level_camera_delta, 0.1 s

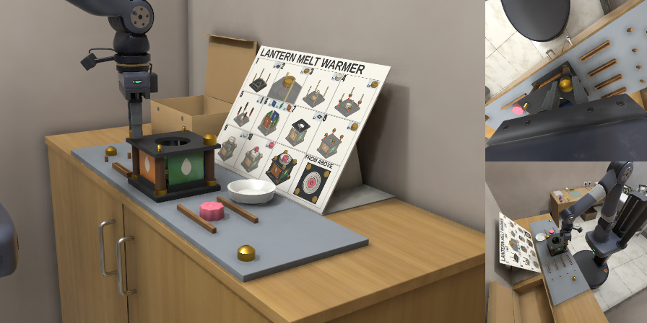R -210 289 1177, 0 100 0, -30 0 96, 26. Base. Camera 414, 0 29 96, 100 -1 0

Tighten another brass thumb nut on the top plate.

R500499501500535500488 B500500500
